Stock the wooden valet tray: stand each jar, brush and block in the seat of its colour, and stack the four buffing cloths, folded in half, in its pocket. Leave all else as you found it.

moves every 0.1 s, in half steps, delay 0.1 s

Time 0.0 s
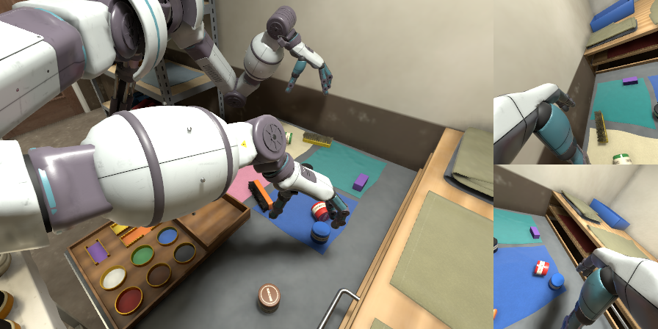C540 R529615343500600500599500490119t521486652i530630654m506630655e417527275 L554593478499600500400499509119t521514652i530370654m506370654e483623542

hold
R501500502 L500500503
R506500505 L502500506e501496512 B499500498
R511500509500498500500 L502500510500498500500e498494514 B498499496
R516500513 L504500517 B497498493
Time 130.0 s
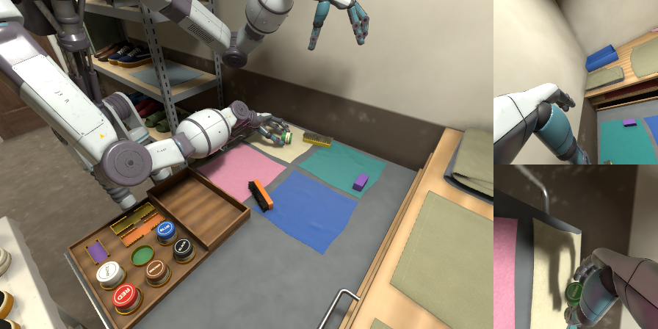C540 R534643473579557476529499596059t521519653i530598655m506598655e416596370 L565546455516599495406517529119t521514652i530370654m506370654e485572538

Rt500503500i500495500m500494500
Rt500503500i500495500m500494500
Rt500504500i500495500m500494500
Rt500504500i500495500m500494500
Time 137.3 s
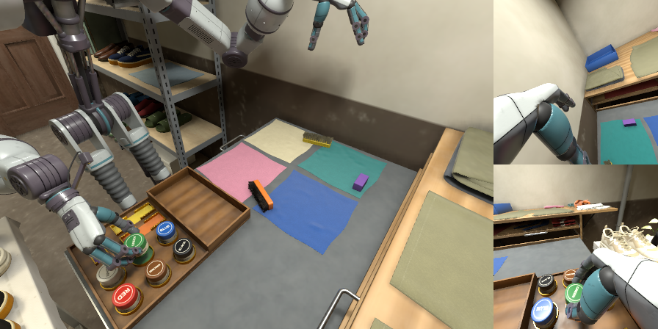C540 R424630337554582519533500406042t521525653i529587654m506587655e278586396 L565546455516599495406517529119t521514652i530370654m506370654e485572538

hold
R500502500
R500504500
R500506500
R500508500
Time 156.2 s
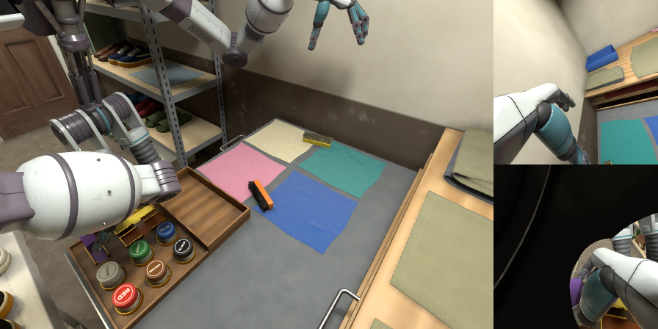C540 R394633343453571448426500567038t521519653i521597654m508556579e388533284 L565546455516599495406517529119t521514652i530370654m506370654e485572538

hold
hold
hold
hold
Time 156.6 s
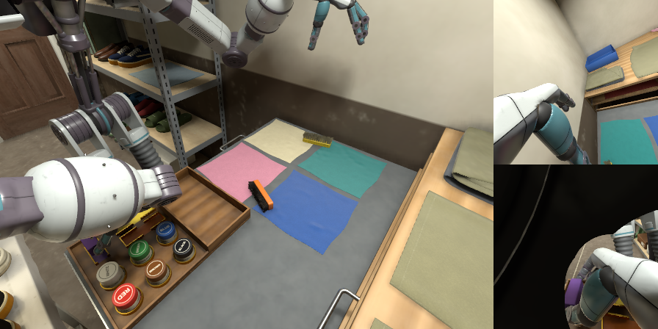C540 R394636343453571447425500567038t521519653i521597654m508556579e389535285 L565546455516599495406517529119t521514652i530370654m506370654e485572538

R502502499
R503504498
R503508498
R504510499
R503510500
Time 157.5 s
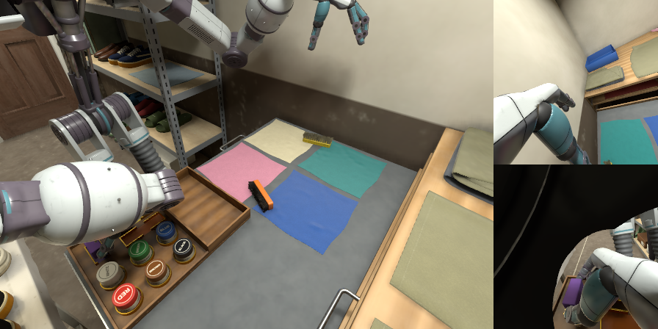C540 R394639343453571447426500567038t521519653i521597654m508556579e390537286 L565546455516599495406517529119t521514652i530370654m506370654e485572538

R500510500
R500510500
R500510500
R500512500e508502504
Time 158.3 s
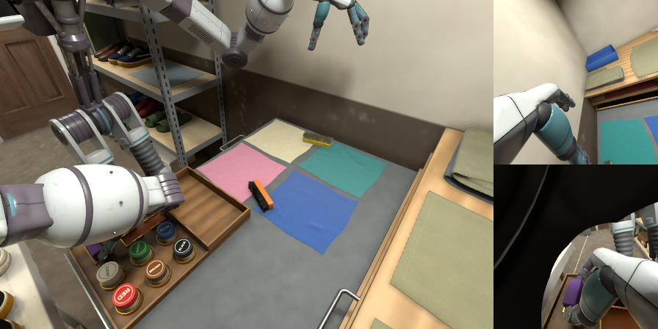C540 R394641342453571447425500567037t522519653i522597654m508556579e390538286 L565546455516599495406517529119t521514652i530370654m506370654e485572538

hold
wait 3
R500500500
R500502500
R499504498
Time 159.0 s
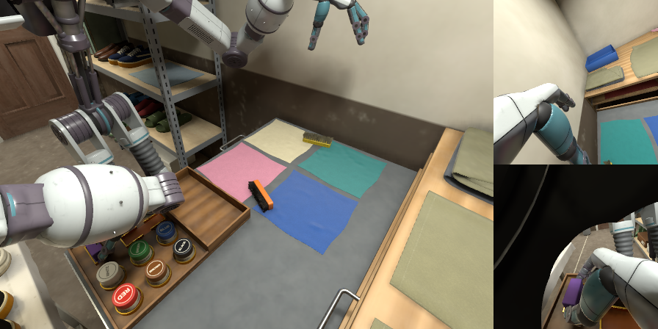C540 R394641342453571447425500567037t522519653i521597654m508556579e390538286 L565546455516599495406517529119t521514652i530370654m506370654e485572538

R500506500
R500508500
R500508500
hold
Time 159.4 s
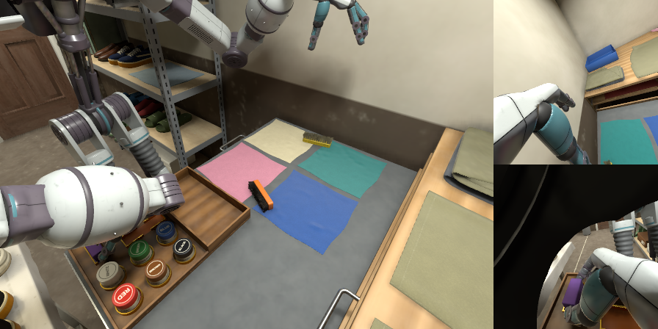C540 R394643342453571447425500567037t521519653i521597654m508556579e390538287 L565546455516599495406517529119t521514652i530370654m506370654e485572538

R500502500
R500502500
hold
hold
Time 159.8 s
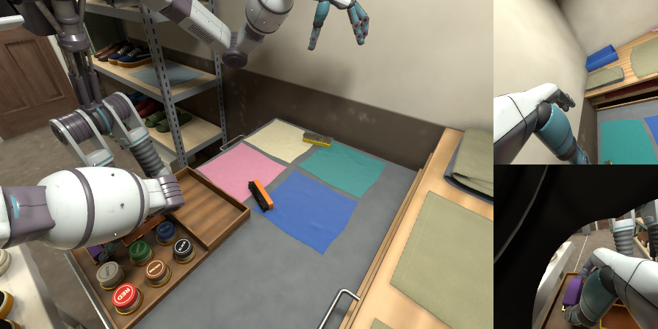C540 R394643342453571447425500567037t521519653i521597654m508556579e390539287 L565546455516599495406517529119t521514652i530370654m506370654e485572538

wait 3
Rt500508499i501491499
Rt500501500i500499500
Rt500499500i500501500
hold
Ri500501500
Rt500499500
Rt500497500i500503500
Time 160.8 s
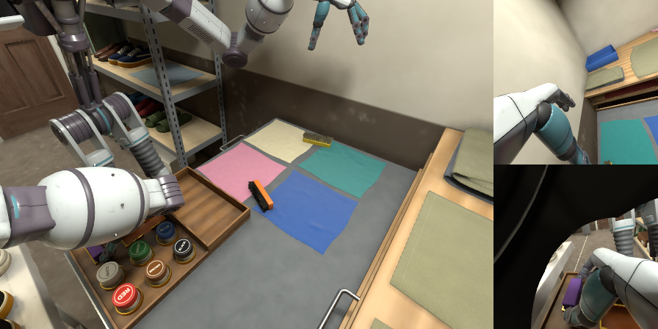C540 R394643342453571447425500567042t521516653i521600654m508556579e390539287 L565546455516599495406517529119t521514652i530370654m506370654e485572538

Rt500492500i500507500m500499506
Ri500508500m500500507
Ri500504500m500500507
Rt500499500m500500507
Rm500499506
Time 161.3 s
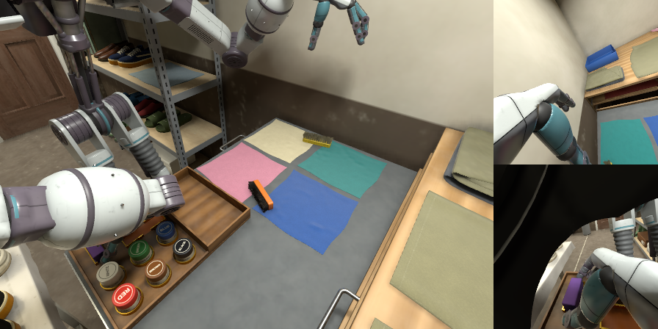C540 R394643342453571447425500567052t521509653i521607654m508556585e390539287 L565546455516599495406517529119t521514652i530370654m506370654e485572538

Rm500499505
Rm500499503
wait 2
R500496500
R500486500
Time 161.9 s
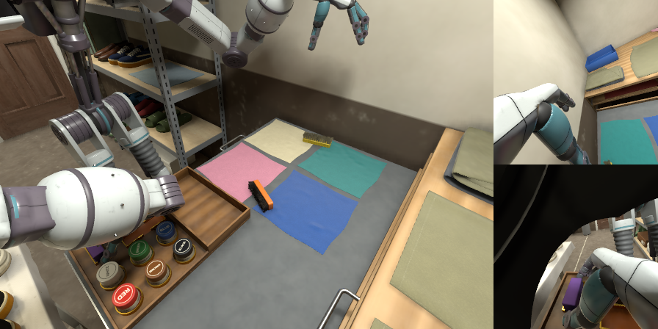C540 R394643342453571447425500567051t521509653i521607654m508554593e390539287 L565546455516599495406517529119t521514652i530370654m506370654e485572538

R500468500
R501446502
R508428504
R528420512500504500500e506460488
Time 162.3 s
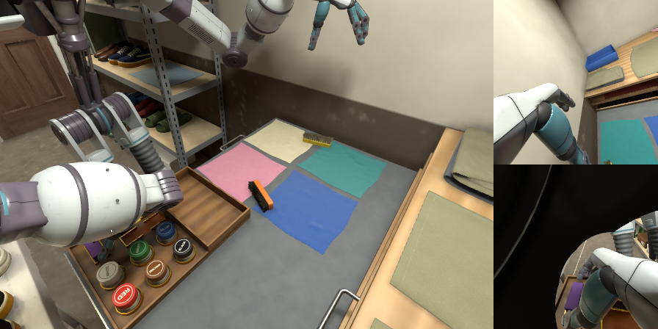C540 R394638342453571447425500567051t521509653i521607654m508554593e388536285 L565546455516599495406517529119t521514652i530370654m506370654e485572538

R551432521500508500500
R579458530502510499500
R597484537503510500500
R605496542502512499500
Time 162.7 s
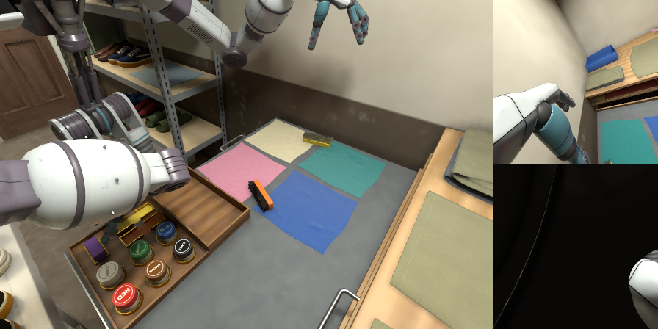C540 R403624346452572450428500570051t521509653i521607654m508554593e392530284 L565546455516599495406517529119t521514652i530370654m506370654e485572538

R604498540502512499500e575510533
R602498538502512496500e571506536
R604498540502510496500e570508537
R602496541502510496500e565512540
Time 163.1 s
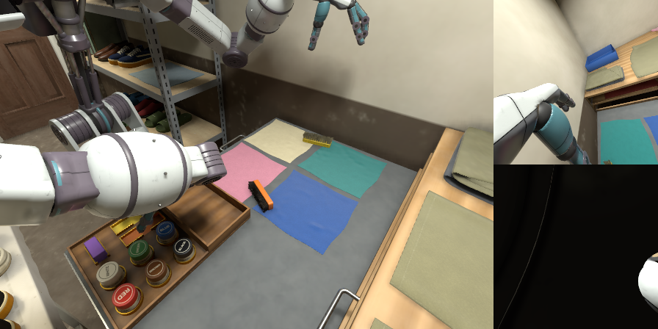C540 R424624354448573455434500575051t521509653i521607654m508554593e407532291 L565546455516599495406517529119t521514652i530370654m506370654e485572538

R600498542502512496500e563512541
R602496541502512496500e561508542
R602498541502512496500e562510547
R601500539502510496500e562510550
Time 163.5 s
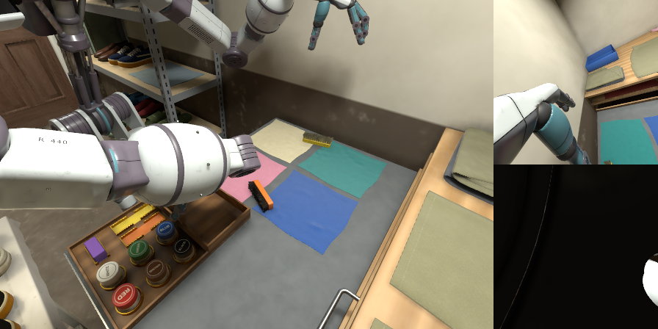C540 R444623363446574460441500580051t521509653i521607654m508554593e419534299 L565546455516599495406517529119t521514652i530370654m506370654e485572538

R601498539502510496500e560508551
R601498539502510496500e559508554
R602498541502512496500e557508558
R602496541501512494500e557506560
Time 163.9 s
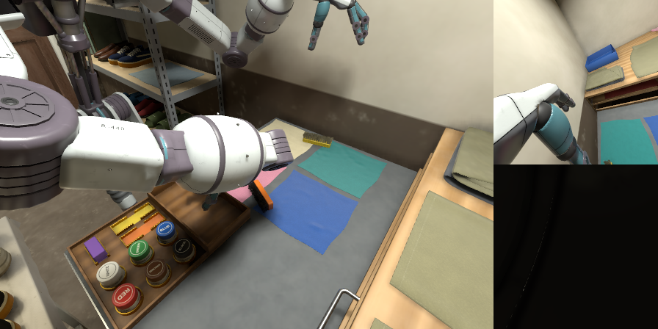C540 R464622371444576466447499585051t521509653i521607654m508554593e432537310 L565546455516599495406517529119t521514652i530370654m506370654e485572538

R602496541501510494500e557506565
R601498539501510494500e558506569
R601500539501510494500e557506575
R601504539499510496500e556506583
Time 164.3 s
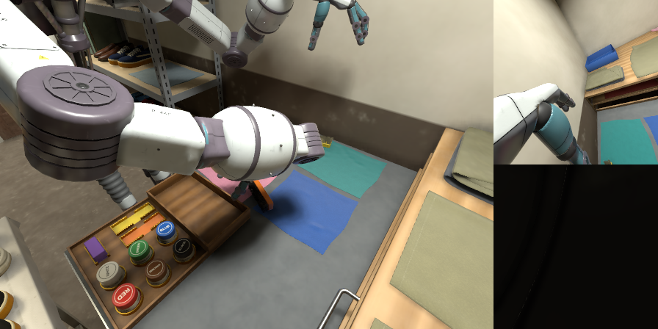C540 R484622380443577471454499589051t521509653i521607654m508554593e443538323 L565546455516599495406517529119t521514652i530370654m506370654e485572538

R594516540500510497500e554512591
R578532535500508497500e546518594
R559538529
R535534519498502497500
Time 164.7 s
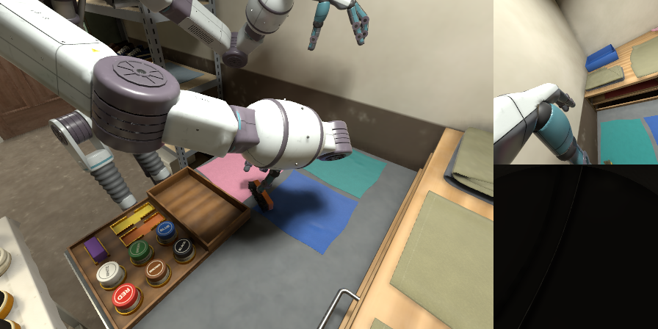C540 R503624388442578476461499592051t521509653i521607654m508554593e454541341 L565546455516599495406517529119t521514652i530370654m506370654e485572538

R520522511
R507512503e500512514
hold
hold
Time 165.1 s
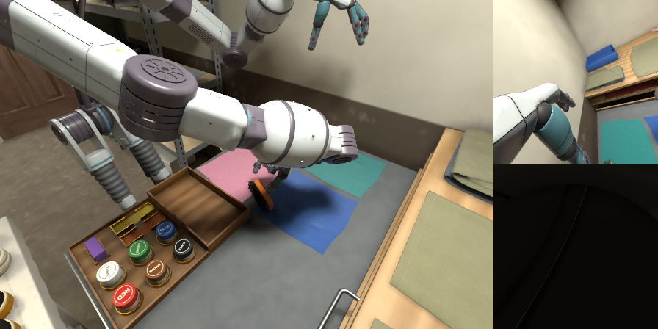C540 R508629391443578477462500592051t521509653i521607654m508554593e457544351 L565546455516599495406517529119t521514652i530370654m506370654e485572538

hold
Rt499494500i503508500
Rt499500501i503505500
Rt499498501i503508499
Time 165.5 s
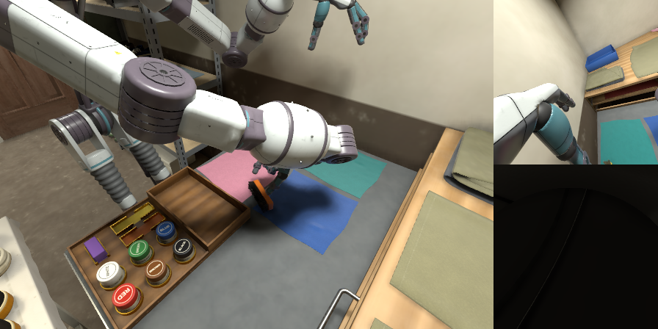C540 R508629391443579476462500592053t521508653i522609655m508554593e457544351 L565546455516599495406517529119t521514652i530370654m506370654e485572538

Rt499498501i504508499
Rt499495500
Rt499494500i504505500
Rt499493500i504503500
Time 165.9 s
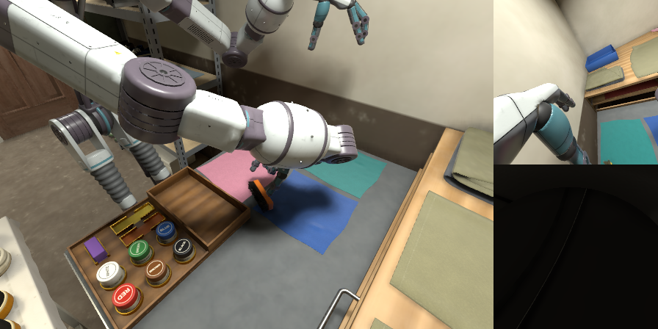C540 R508629391443579476462500592062t520504654i527619654m508554593e457544350 L565546455516599495406517529119t521514652i530370654m506370654e485572538

Rt499494499i503503500
Rt499492499i501503500
Rt499491498
Ri500502500
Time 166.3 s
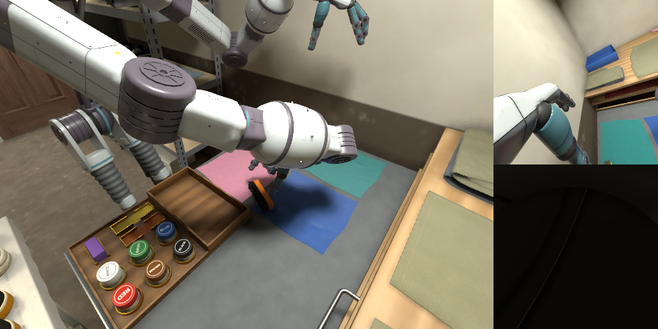C540 R508629391443579476462500592073t518496654i530623654m508554593e457544350 L565546455516599495406517529119t521514652i530370654m506370654e485572538

Rt499491497i500503500
hold
Ri500504499
Ri501505499
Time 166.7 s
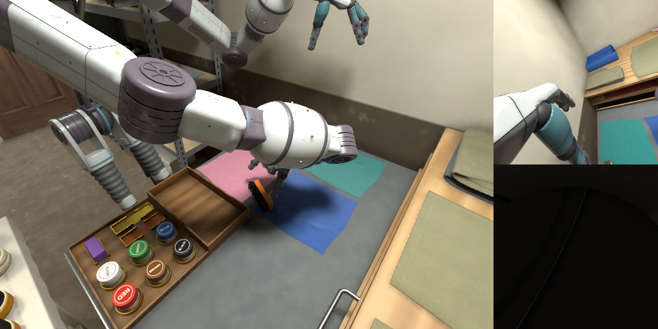C540 R508629391443579476462500592085t517485651i530627654m508554593e457544350 L565546455516599495406517529119t521514652i530370654m506370654e485572538

Ri500505499
Ri500504499
Ri500506497
Ri500504498
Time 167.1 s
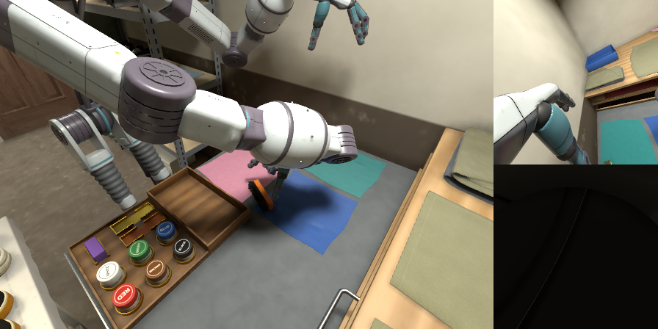C540 R508629391443579476462500592090t517483650i531633652m508554593e457544350 L565546455516599495406517529119t521514652i530370654m506370654e485572538

R502504499t499500500i500504499
R502508499
R500512500i500504498
R501512502t501500500
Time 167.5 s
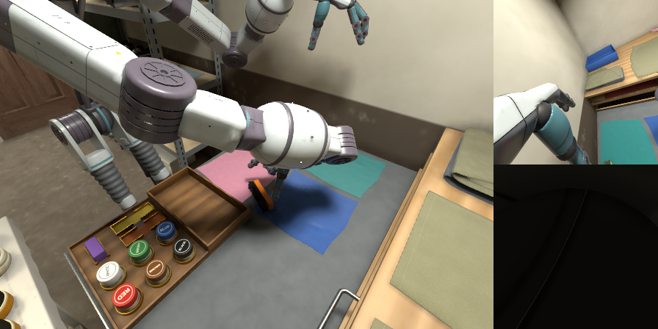C540 R508630390443579476462500592092t516483650i531636651m508554593e457545351 L565546455516599495406517529119t521514652i530370654m506370654e485572538

R501512502t501500500i501500500
R500512500i500499500
R500512500i500499501
R500512500i500499501
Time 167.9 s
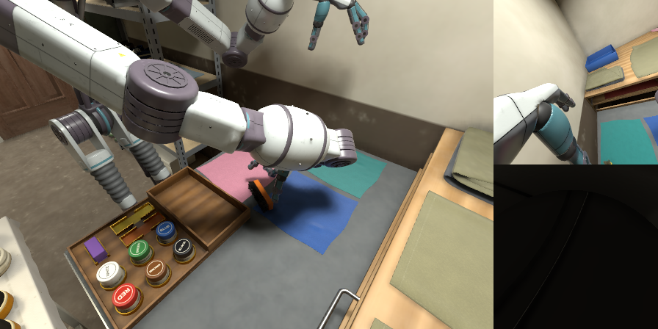C540 R509632390443579476462500592092t517483650i531637650m508554593e457546353 L565546455516599495406517529119t521514652i530370654m506370654e485572538

R500512500
R500512500i500502499
R500512500
R500512500
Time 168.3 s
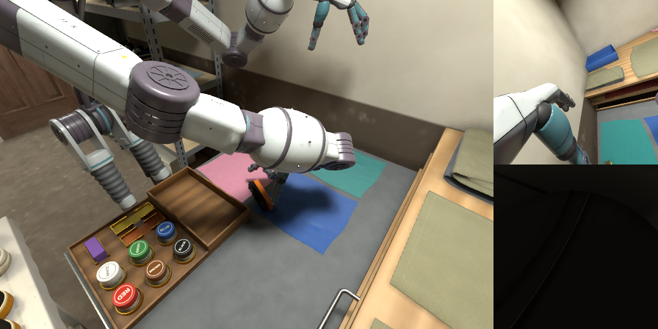C540 R509635391443579476462500592092t517483650i531636651m508554593e457547355 L565546455516599495406517529119t521514652i530370654m506370654e485572538

R500514500
R500512500
R500512500
R500512500
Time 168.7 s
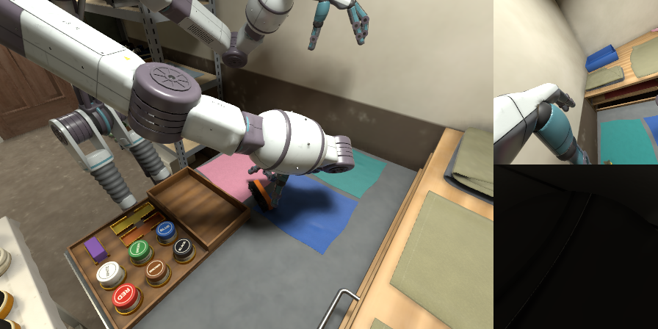C540 R509637390443579476462500592092t517483650i531636651m508554593e457549357 L565546455516599495406517529119t521514652i530370654m506370654e485572538

R501514502
R500512500
R500512500
R500512500
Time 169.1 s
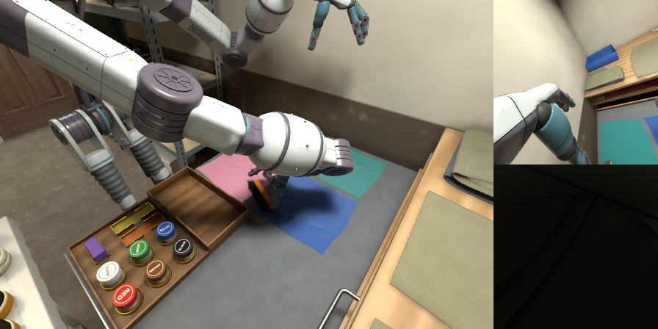C540 R509640391443579476462500592092t517483650i531636651m508554593e458550360 L565546455516599495406517529119t521514652i530370654m506370654e485572538

R500512500
R500512500
R500512500
R500512500
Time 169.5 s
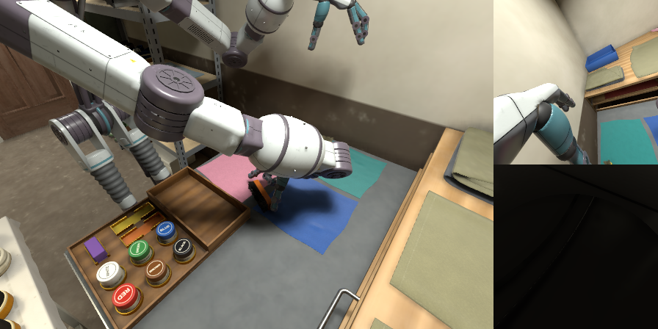C540 R509642390443579476462500592092t517483650i531636651m508554593e458551362 L565546455516599495406517529119t521514652i530370654m506370654e485572538

R500510500
Rt502499500
Rt502498499
hold
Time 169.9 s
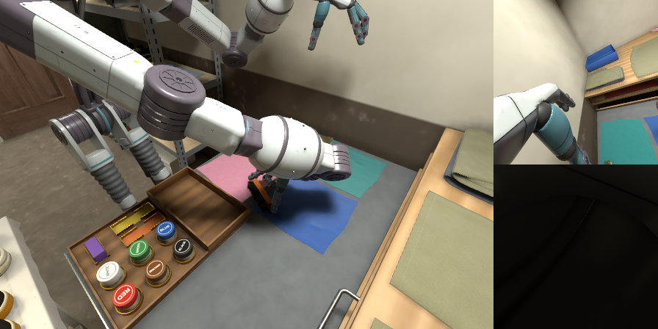C540 R509644391443579476462500592092t517482650i531636651m508554593e458552365 L565546455516599495406517529119t521514652i530370654m506370654e485572538

Rt500501500
Rt498500500
Rt503505503i492493502
hold
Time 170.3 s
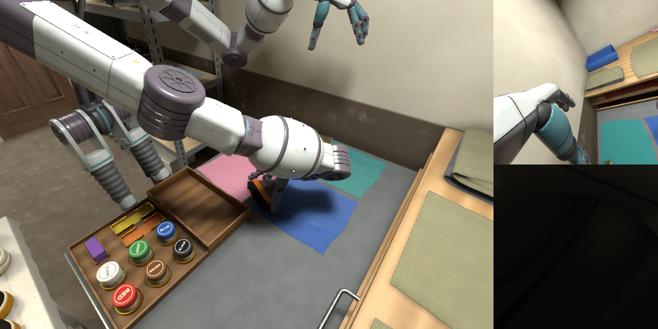C540 R509644391443579476462500592093t518482650i530636651m508554593e458552365 L565546455516599495406517529119t521514652i530370654m506370654e485572538

Ri493495501
Rt501502501
Ri497498500
Rt500503501
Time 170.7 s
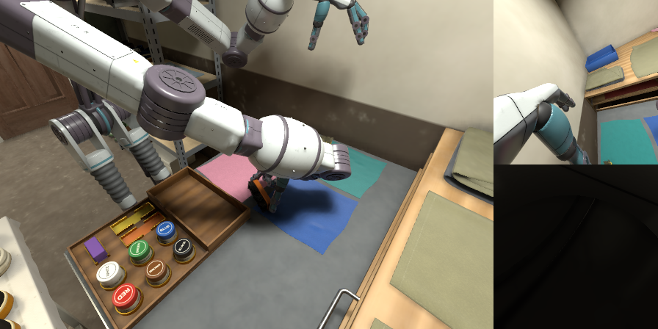C540 R509644391443579476462500592088t522484651i523630653m508554593e458552365 L565546455516599495406517529119t521514652i530370654m506370654e485572538

Rt500504501
R502502499500500500500
Rt500505502
Ri499501500
hold
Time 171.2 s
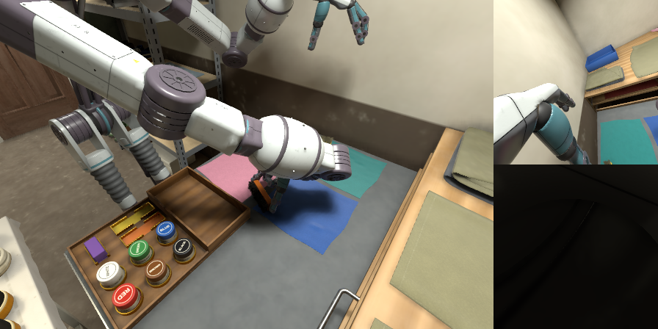C540 R509644391443579477462499592087t522484651i521628653m508554593e458552365 L565546455516599495406517529119t521514652i530370654m506370654e485572538

Rt499506502i499499500
Rt499508502i501490503m500500499
R498502501t498513504i501483505m500499496
Rt498517504i501479505
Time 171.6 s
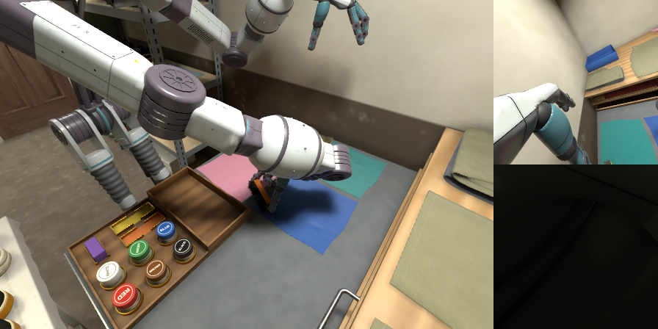C540 R509644390443579476462500592084t523487652i521629653m508554592e458552365 L565546455516599495406517529119t521514652i530370654m506370654e485572538

Rt499516504m500500496
Ri500482504m500500496
Rt499518504m500500496
Rm500500496
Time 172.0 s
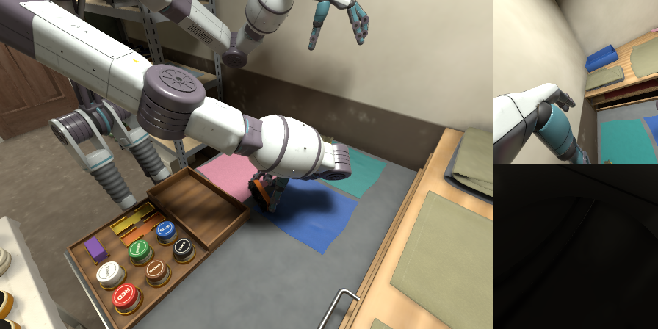C540 R509643391443579476462500592083t522486652i522626654m508554587e458552365 L565546455516599495406517529119t521514652i530370654m506370654e485572538

hold
Rm500500496
hold
R499502498m500501497
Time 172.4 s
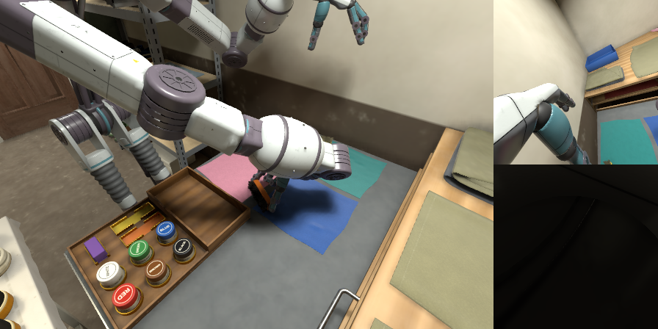C540 R509644391443579476461500592083t522487652i522626654m508554583e458552365 L565546455516599495406517529119t521514652i530370654m506370654e485572538

R499500498
R500494500
R500490500t500517504m500501498
R500484497
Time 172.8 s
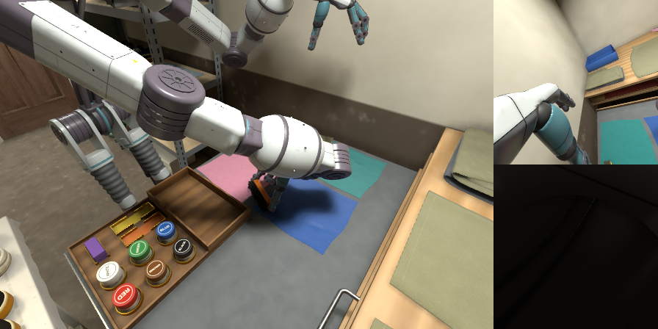C540 R509643391443579476461500592083t522487652i522626654m508555580e458552364 L565546455516599495406517529119t521514652i530370654m506370654e485572538

R499480498
R500478500e502484479
R500482500t499518503i500483503
R502484499t498514502i500489502m500500501
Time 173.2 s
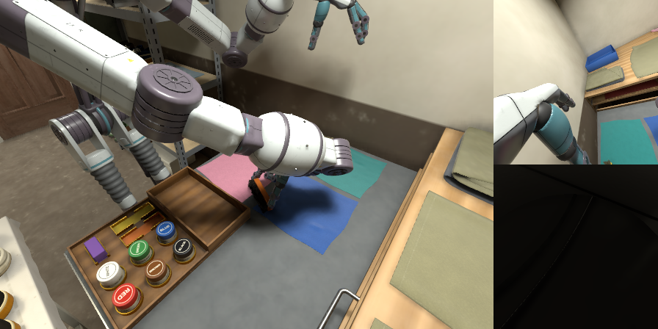C540 R509639391443579476461500592074t524493654i522619656m508556578e458550359 L565546455516599495406517529119t521514652i530370654m506370654e485572538

R499490498t498509501i500493501
R499492498t498506500i500493500
Rt499505500
Ri500497500
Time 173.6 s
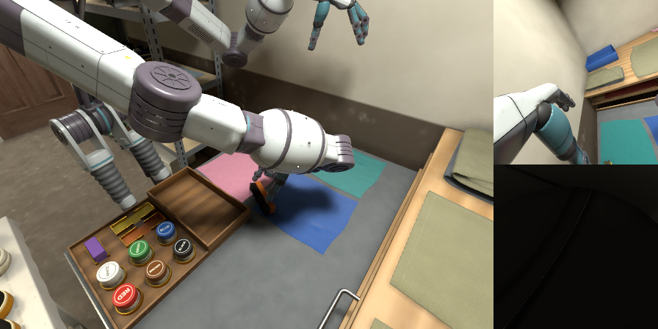C540 R509637391443579476461500592053t522507656i522606658m508556579e458548357 L565546455516599495406517529119t521514652i530370654m506370654e485572538

R501500502t499485497i499517497m500499503
Rt499487497i499513497m500499514
Rt500492497i500509497
Rt500501499i500500499
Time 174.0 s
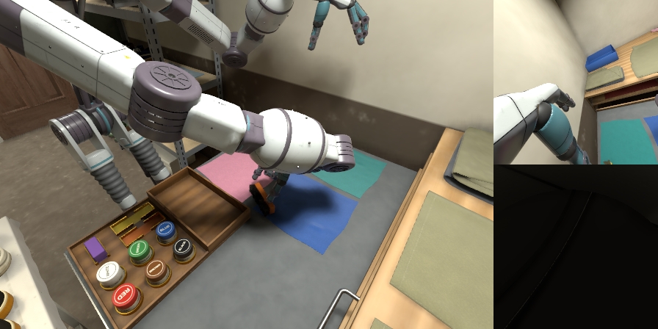C540 R509636391443579476462500592065t521500654i521616656m508554584e458548357 L565546455516599495406517529119t521514652i530370654m506370654e485572538

Rt500505500i500496500
Rt500507500i500495500
Ri500495500
Rt500505500i500496500
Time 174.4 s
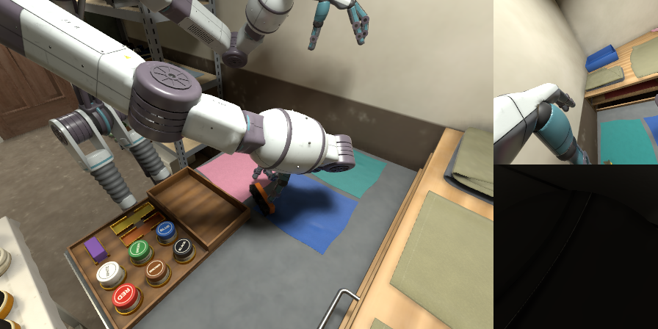C540 R509636391443579476462500592061t521503653i521613655m508555593e458548357 L565546455516599495406517529119t521514652i530370654m506370654e485572538

Rt500505500i500495500
Rt500505500i500495500
Rt500505500i500495500
Rt500505500i500495500
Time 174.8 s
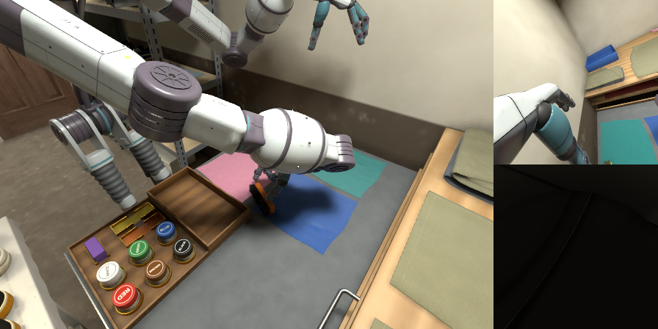C540 R509636391443579476462500592051t522509653i521607655m508555593e458548357 L565546455516599495406517529119t521514652i530370654m506370654e485572538

Rt500505500i500495500
Rt500505500i500495500
Rt500504500i500495500
Rt500504500i500495500
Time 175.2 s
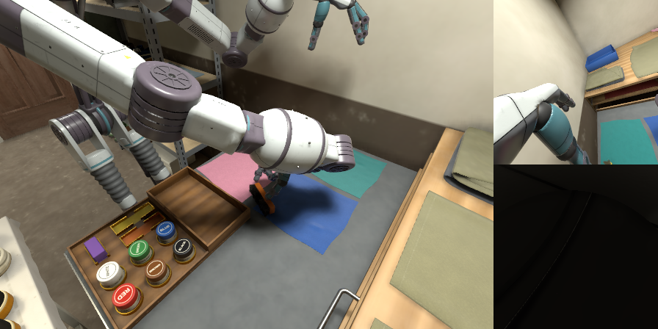C540 R509636391443579476462500592043t522515653i521601655m508555593e458548357 L565546455516599495406517529119t521514652i530370654m506370654e485572538

Rt500504500i500495500
Rt500504500i500495500
Rt500504500i501495500
Rt500503500i501495500
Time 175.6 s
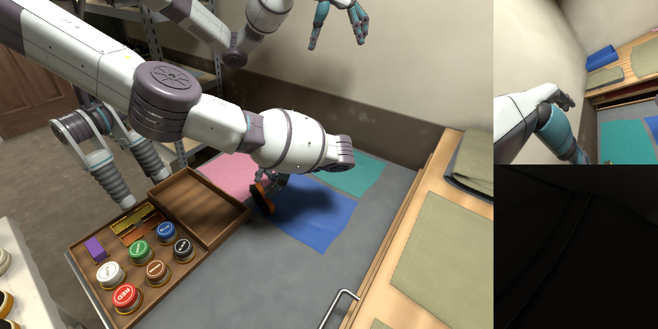C540 R509636391443579476462500592035t522520653i521595655m508555593e458548357 L565546455516599495406517529119t521514652i530370654m506370654e485572538

Rt500504500i501495500
Ri500495500
Rt500504500i500495500
Rt500504500i500495500
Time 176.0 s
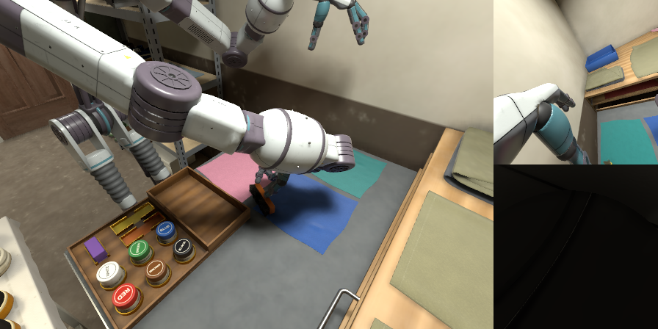C540 R509636391443579476462500592028t521524653i522589655m508555593e458548357 L565546455516599495406517529119t521514652i530370654m506370654e485572538

Rt500504500i500495500
Rt500504500i501495500
Rt500504500i501495500
Rt500504500i501495500
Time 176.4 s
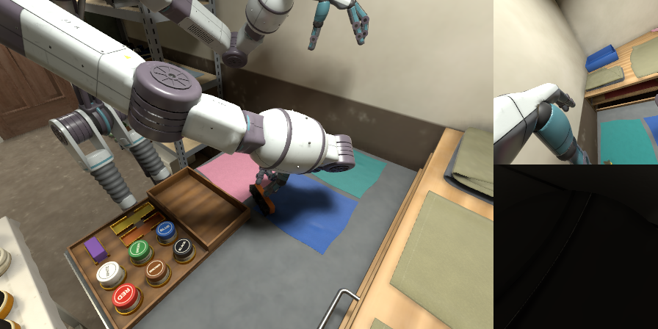C540 R509636391443579476462500592020t521528653i523583655m508555593e458548357 L565546455516599495406517529119t521514652i530370654m506370654e485572538

Rt500504500i500495500
Rt500504500i500495500
Rt500504500i500495500
Rt500504500i501495500
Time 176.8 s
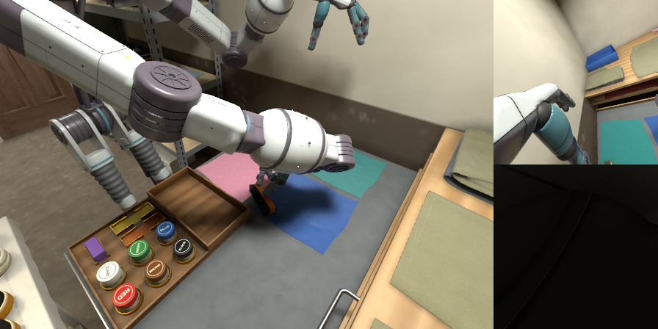C540 R509636391443579476462500592013t522533653i523577655m508555593e458548357 L565546455516599495406517529119t521514652i530370654m506370654e485572538

Rt500504500i501495500
Rt500505500i501495500
Rt499505500i500495500
Rt499505500i500495500
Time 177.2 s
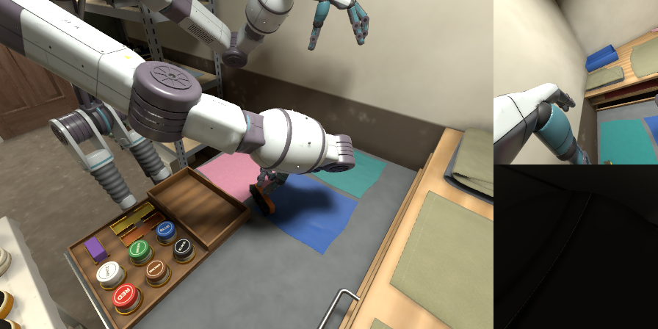C540 R509636391443579476462500592005t522538653i525571655m508555593e458548357 L565546455516599495406517529119t521514652i530370654m506370654e485572538

Rt500505500i501495500
Rt500505500
R500498500t500501500i499506500 L499500498t500498501i500502501m500502500
R500494500t500496500i498511500 L497502495500504500500t500495501i500505501m500506500
